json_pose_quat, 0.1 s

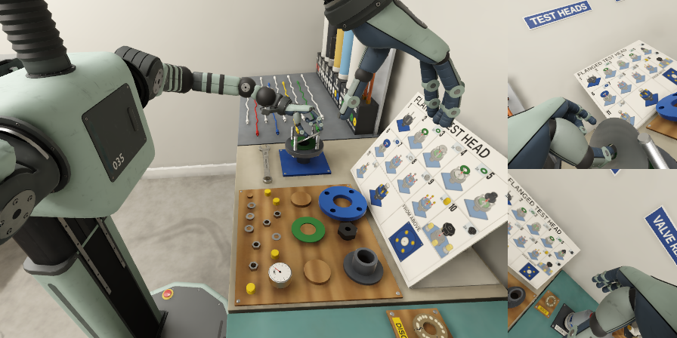R 539 -95 427, 0 0 -100, 100 0 0, 81, tips 13 -10 103, 18 89 104, 3 90 105, -11 90 102. L 504 417 121, 45 -43 -78, -86 4 -52, 25, tips 12 -13 104, 13 -65 105, 5 -36 62, -8 -34 56. Base. Camera 425 -406 573, -12 80 -59, 99 11 -6
{"right": {"position": [0.539, -0.095, 0.427], "rotation": [0.000, -0.707, -0.707, 0.001], "gripper": 0.081, "thumb": [0.013, -0.010, 0.103], "index": [0.018, 0.089, 0.104], "middle": [0.003, 0.090, 0.105], "ring": [-0.011, 0.090, 0.102]}, "left": {"position": [0.504, 0.417, 0.121], "rotation": [0.034, -0.611, 0.719, -0.330], "gripper": 0.025, "thumb": [0.012, -0.013, 0.104], "index": [0.013, -0.065, 0.105], "middle": [0.005, -0.036, 0.062], "ring": [-0.008, -0.034, 0.056]}, "base": [0.000, 0.000, 0.000]}

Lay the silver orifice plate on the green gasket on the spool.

{"left": {"position": [0.507, 0.414, 0.116], "index": [0.012, -0.065, 0.105], "middle": [0.005, -0.037, 0.062], "ring": [-0.009, -0.034, 0.056]}}
